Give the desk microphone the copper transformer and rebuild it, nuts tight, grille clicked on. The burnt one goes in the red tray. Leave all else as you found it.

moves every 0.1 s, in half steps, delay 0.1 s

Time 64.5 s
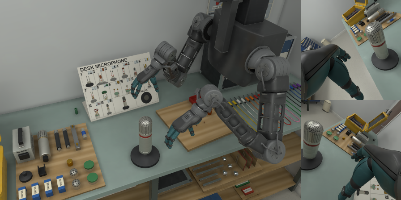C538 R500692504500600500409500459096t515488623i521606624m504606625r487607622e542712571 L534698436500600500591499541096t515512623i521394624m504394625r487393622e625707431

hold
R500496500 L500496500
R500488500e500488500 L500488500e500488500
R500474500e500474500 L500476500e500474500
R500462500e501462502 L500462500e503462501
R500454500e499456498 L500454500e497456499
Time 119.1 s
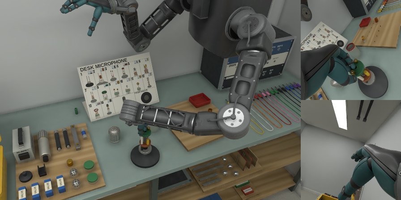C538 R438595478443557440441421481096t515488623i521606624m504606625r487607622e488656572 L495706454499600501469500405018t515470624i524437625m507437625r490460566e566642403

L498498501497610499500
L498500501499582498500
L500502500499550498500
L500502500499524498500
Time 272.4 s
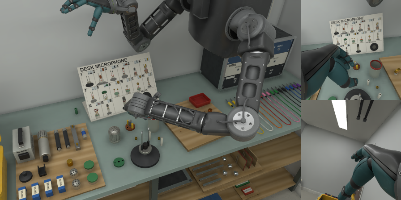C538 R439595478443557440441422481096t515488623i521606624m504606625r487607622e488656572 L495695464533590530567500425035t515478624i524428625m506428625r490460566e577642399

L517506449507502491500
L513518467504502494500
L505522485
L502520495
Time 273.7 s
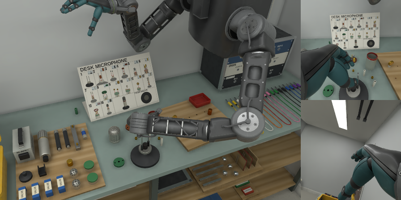C538 R439595478443557440441422481096t515488623i521606624m504606625r487607622e488656572 L498705456538587533566500425035t515478624i524428625m506428625r490460566e579644400

L498574501
L500576500500500500500
L500576500
L500570500
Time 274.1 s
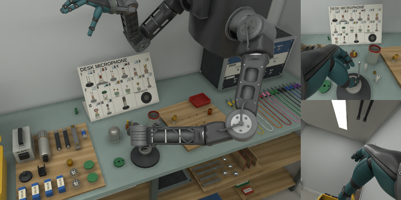C538 R439595478443557440441422481096t515488623i521606624m504606625r487607622e488656572 L498720456538586533566500425035t515478624i524428625m506428625r490460566e577649405

L498560501
L497542499
L499526498
hold
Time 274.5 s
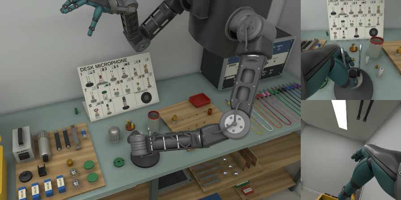C538 R439595478443557440441422481096t515488623i521606624m504606625r487607622e488656572 L498731456538586533566500425035t515478624i524428625m506428625r490460566e575653410

hold
hold
L500500500t500495500i500505500m500505500
hold
Lt500495500i500505500m500505500
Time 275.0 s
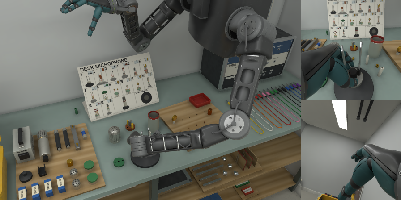C538 R439595478443557440441422481096t515488623i521606624m504606625r487607622e488656572 L498731456538587533566500425034t515478624i524429625m506429625r490460566e574654410

Lt500496500i500505500m500505500
Lt500496500i500505500m500505500
Lt500496500i500505500m500505500
Lt500496500i500505500m500505500
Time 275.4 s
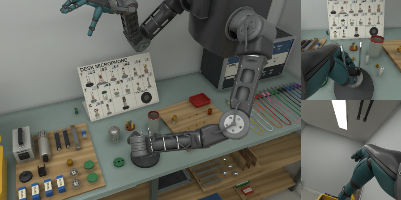C538 R439595478443557440441422481096t515488623i521606624m504606625r487607622e488656572 L498731456538587533566500425021t515472624i524436625m506436625r490460566e574654410

Lt500501500i500501500m500505500
Lt500494498i499503499m500502499
Lt501486496i499506498m499504498r500500497
Lt501483495i499507498m499505497
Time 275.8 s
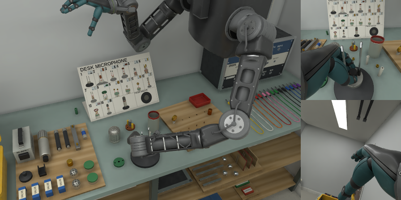C538 R439595478443557440441422481096t515488623i521606624m504606625r487607622e488656572 L498731456537587533566500425018t515471624i524438626m507439626r490460566e574654410

Lt501488497i499506498m500504498r500500497
Lt501488497i499507498m500505498r500500497
Lt501487497
Lr500500497
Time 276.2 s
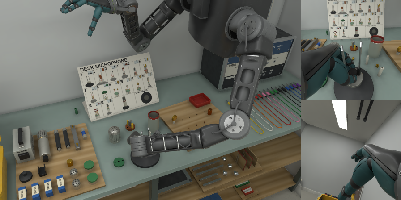C538 R439595478443557440441422481096t515488623i521606624m504606625r487607622e488656572 L498731456538587533566500425016t515470624i524438626m506439625r490460561e574654410

Lt501486496m500506498r500499497
Li499508498
L500498500m500506497r500499498e498494494
L500484500r500499498
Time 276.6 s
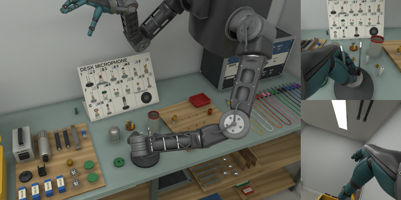C538 R439595478443557440441422481096t515488623i521606624m504606625r487607622e488656572 L498731456538587533566500425016t515469624i524438626m506439625r490459558e574654410

L500464500t501485495i498508497m499507497
L500438500t502485495r500499499
L500418500t502484495i498509497r500499499
L499408498t502483495m500508497
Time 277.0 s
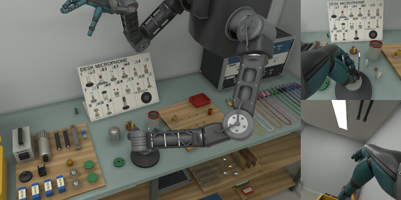C538 R439595478443557440441422481096t515488623i521606624m504606625r487607622e488656572 L498720456537587533566500425016t515469624i523438625m506439625r490458556e577650405

L502406499r500499499
L503408501
L503412501e504466473
L507430508
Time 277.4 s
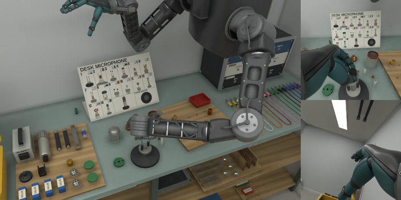C538 R439595478443557440441422481096t515488623i521606624m504606625r487607622e488656572 L498702456537587533566500425016t515469624i524438626m506439625r490457555e579643400

L516454520
L534476545
L551488566
L565498580
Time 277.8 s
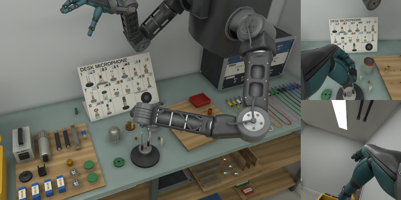C538 R438595478443557440441422481096t515488623i521606624m504606625r487607622e488656572 L503695462537587533566500425016t515469624i524438626m506439625r490457555e582641397

L570504587
L571508590502498499500
L570510589
L572514588
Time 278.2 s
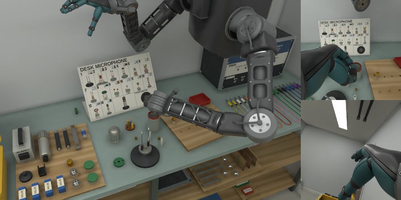C538 R439595478443557440441422481096t515488623i521606624m504606625r487607622e488656572 L517696480537587533567500426016t515469624i524438626m506439625r490457555e588643398

L570514589500498500500
L569516589
L569516589500498500500
L570520587
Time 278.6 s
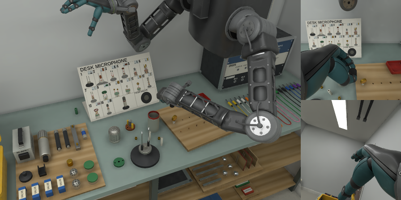C538 R439595478443557440441422481096t515488623i521606624m504606625r487607622e488656572 L531699498537587534568500426016t515469624i524438626m506439625r490457555e593647401

L570520587
L568522587500498500500
L568522587
L568524587500498500500
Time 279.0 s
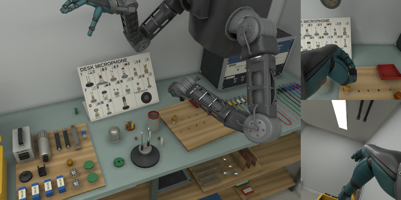C538 R439595478443557440441422481096t515488623i521606624m504606625r487607622e488656572 L545704516537587534568500427016t515469624i524438626m506439625r490457555e597655408

L567528586500498500500
L567530586
L567532586500498500500
L566534584
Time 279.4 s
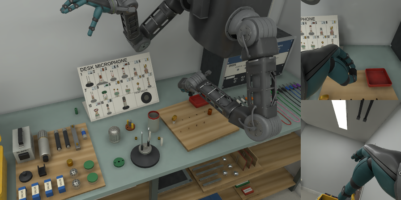C538 R439595478443557440441422481096t515488623i521606624m504606625r487607622e488656572 L561710536537587534569499428016t515469624i524438626m506439625r490457555e605665423

L564538583500498500500
L563546581
L560552578
L550558564500498500500
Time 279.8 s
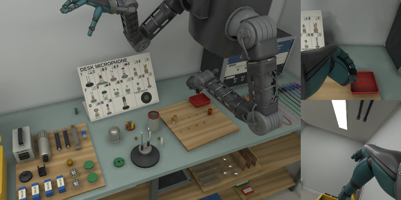C538 R439595478443557440441422481096t515488623i521606624m504606625r487607622e488656572 L573718551536587534569499428016t515469624i524438626m506439625r490457555e611669434

L537560546e513510540
L519552523
L505536507
L500516500
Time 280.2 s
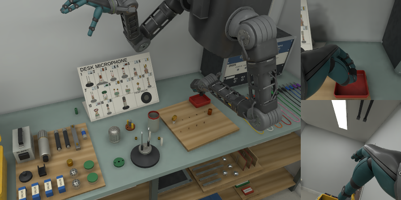C538 R439595478443557440441422481096t515488623i521606624m504606625r487607622e488656572 L579729559536587535570499428016t515469624i524438626m506439625r490457555e615671443

hold
hold
L500500500
L500504500
L498508501
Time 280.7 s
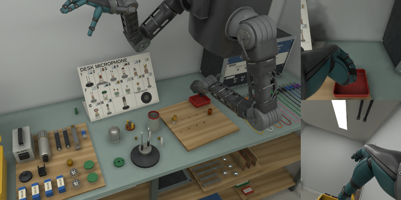C538 R439595478443557440441422481096t515488623i521606624m504606625r487607622e488656572 L579730559536587535570499428016t515469624i524438626m506439625r490457555e614671443

L498510501
L500510500
L502512499
L500512500
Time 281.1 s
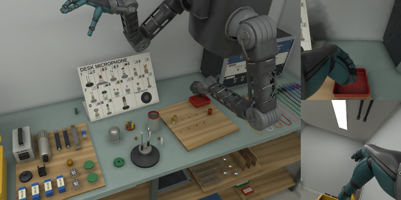C538 R439595478443557440441422481096t515488623i521606624m504606625r487607622e488656572 L579732559536587535570499429016t515469624i524438626m506439625r490457555e614671443

L498512501
L500510500
L500512500
L500510500
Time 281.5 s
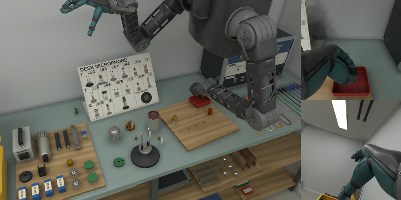C538 R439595478443557440441422481096t515488623i521606624m504606625r487607622e488656572 L579735559536587535570499429016t515469624i524438626m506439625r490457555e613672444

L498510501
L500510500
L500512500
L500512500
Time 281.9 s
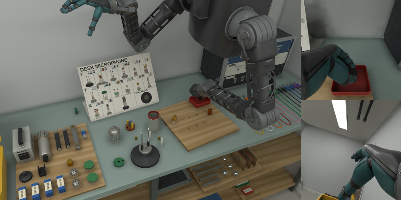C538 R439595478443557440441422481096t515488623i521606624m504606625r487607622e488656572 L579737559536587535570499428016t515469624i524438626m506439625r490457555e613672444

L500510500
L500510500
L500508500
L500506500
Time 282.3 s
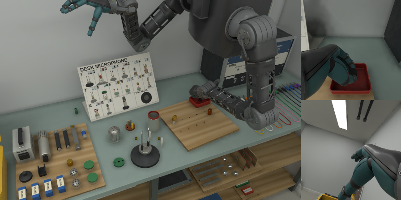C538 R439595478443557440441422481096t515488623i521606624m504606625r487607622e488656572 L579739559536587535570499428016t515469624i524438626m506439625r490457555e612672445

L500500500
hold
hold
hold
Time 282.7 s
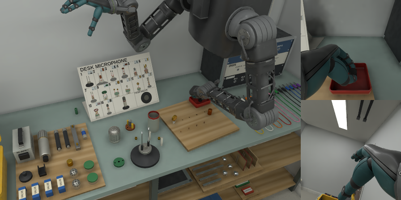C538 R439595478443557440441422481096t515488623i521606624m504606625r487607622e488656572 L579740559536587535570499428016t515469624i524438626m506439625r490457555e612672445

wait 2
Lt502485495m500508496
Lt501493498i499505499m500504498
Lt500501500i500499500m500499500
Lt500502500i500497500m500497500
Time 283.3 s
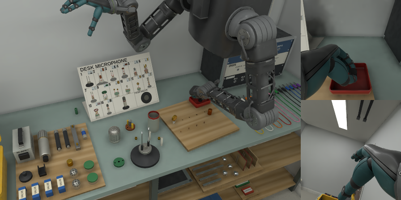C538 R439595478443557440441422481096t515488623i521606624m504606625r487607622e488656572 L579740559536587535570499429017t515470624i524438626m506439625r490457555e612672445

Lt500504500i500495500m500495500
Lt500509500i500490500m500489500r500501503
Lt500508500i500492500m500491500r500502506
Lt500504500r500502507
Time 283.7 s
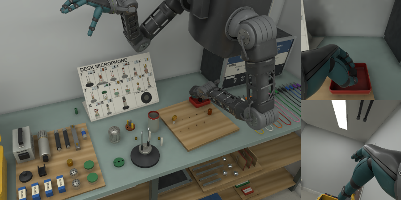C538 R439595478443557440441422481096t515488623i521606624m504606625r487607622e488656572 L579740559536587535570499429031t515477624i524430626m506431625r490458557e612672445

Li500499500r500502506
Lr500501505
Lm500498501
L500490500
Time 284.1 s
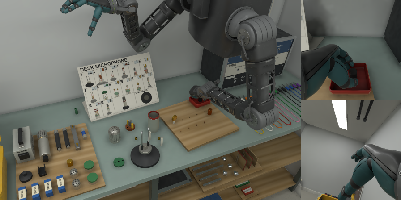C538 R439595478443557440441422481096t515488623i521606624m504606625r487607622e488656572 L579740559536587535570500429036t515479624i524427626m506428625r490460565e612672445

L499474498
L502462493500496500500
L507462484500492500500m500501500
L514470469502482499500
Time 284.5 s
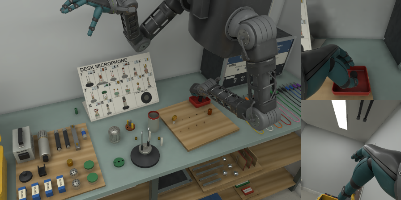C538 R438595478443557440441421481096t515488623i521606624m504606625r487607622e488656572 L579734558535587535571500430037t515479624i524427626m506427626r490460566e614672444

L519478454502472499500
L525486441502464499500
L526490439504460499500
L526494439504458499500
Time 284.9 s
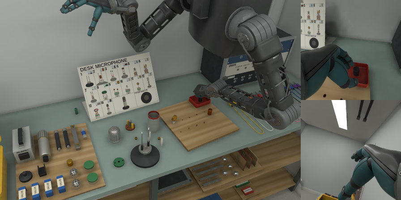C538 R439595478443557440441422481096t515488623i521606624m504606625r487607622e488656572 L583730549528586543584500445036t515479624i524427626m506428626r490460566e629664439

L524496439502460499500
L526498439502460499500
L523500438503460501500
L525506441503462501500
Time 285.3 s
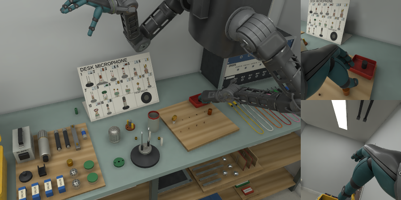C538 R439595478443557440441422481096t515488623i521606624m504606625r487607622e488656572 L587729537516584551596500471036t515479624i524427626m506428626r490460566e648650438

L523512448501468502500
L518520463500478500500
L508524482
L500520496
